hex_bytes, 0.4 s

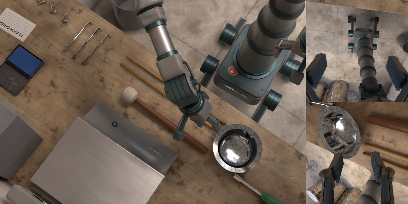R 173 1270 319, 44 87 -21, -78 48 39, 48. L 363 1031 415, 0 100 0, -85 0 52, 96. Camera 1403, 1 96 29, 100 -1 0

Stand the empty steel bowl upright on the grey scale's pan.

81D84093F8087F77F8879800801800800800800000
